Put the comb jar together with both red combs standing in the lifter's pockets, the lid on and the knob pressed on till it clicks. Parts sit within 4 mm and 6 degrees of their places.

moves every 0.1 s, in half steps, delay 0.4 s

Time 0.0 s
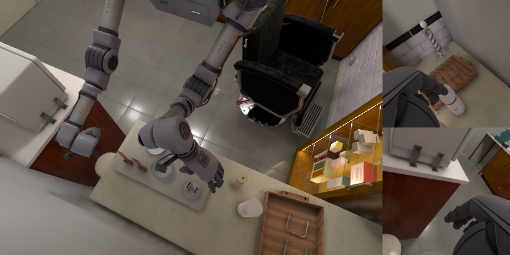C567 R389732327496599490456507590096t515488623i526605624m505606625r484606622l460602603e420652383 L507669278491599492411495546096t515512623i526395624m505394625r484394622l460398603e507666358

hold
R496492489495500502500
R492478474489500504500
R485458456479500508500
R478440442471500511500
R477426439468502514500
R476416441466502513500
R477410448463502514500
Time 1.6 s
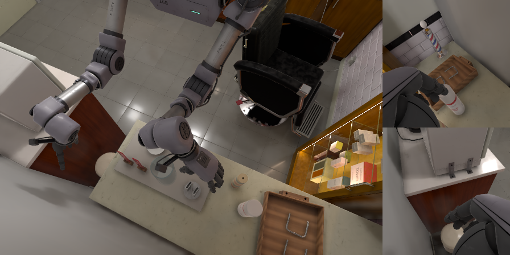C567 R378692303476578442453543577096t515488623i526605624m505606625r484606622l460602603e423660388 L507669278490599492411495546096t515512623i526395624m505394625r484394622l460398603e507666358

hold
hold
R501500498
hold
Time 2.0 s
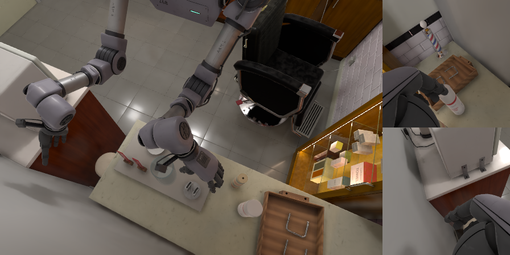C567 R376674301470563428449553568096t515488623i526605624m505606625r484606622l460602603e424663391 L507669278490599492411495546096t515512623i526395624m505394625r484394622l460398603e507666358

hold
B500500501
B497502507
B493504517
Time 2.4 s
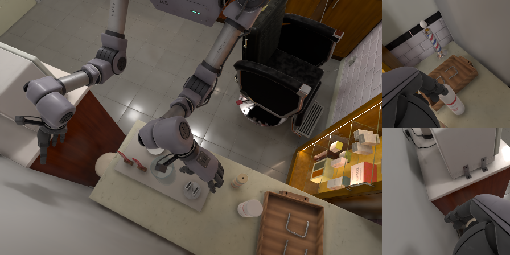C567 R376673301469562428449553567096t515488623i526605624m505606625r484606622l460602603e424663391 L507669278491599492411495546096t515512623i526395624m505394625r484394622l460398603e507666358

R502502501 B487507530
B482509542
B478511552
B474513561
B471514569
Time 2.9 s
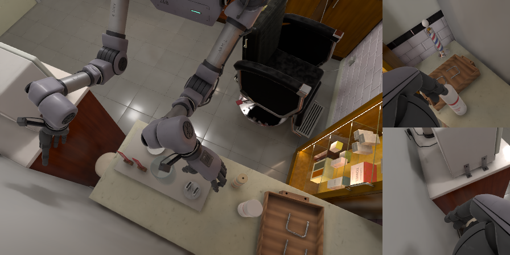C567 R379673299470562427447553566096t515488623i526605624m505606625r484606622l460602603e426663390 L511669279491599492410495544096t515512623i526395624m505394625r484394622l460398603e510666359

B468515575
B466516580
B465516581
B464515582
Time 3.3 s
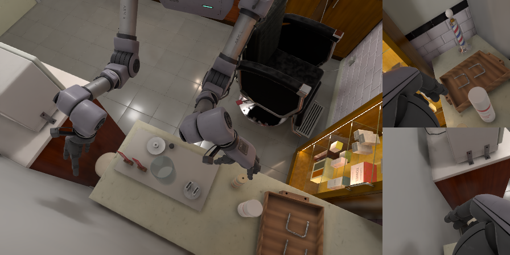C567 R407673290481562424439553558096t515488623i526605624m505606625r484606622l460602603e440663386 L541669288492599490405495531096t515512623i526395624m505394625r484394622l460398603e528666368

B465514580
B467514575
B470514570
B474513562
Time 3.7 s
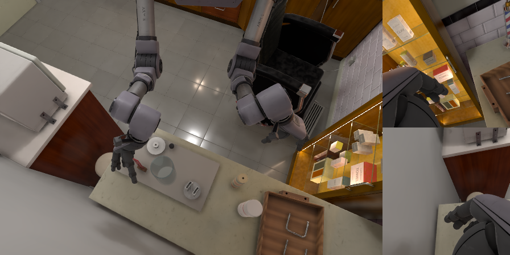C567 R453673283498562421427553543096t515488623i526605624m505606625r484606622l460602603e464663384 L584669311494599489401495509096t515512623i526395624m505394625r484394622l460398603e553666386

B477512555
B481510545
B486507534
B492504522
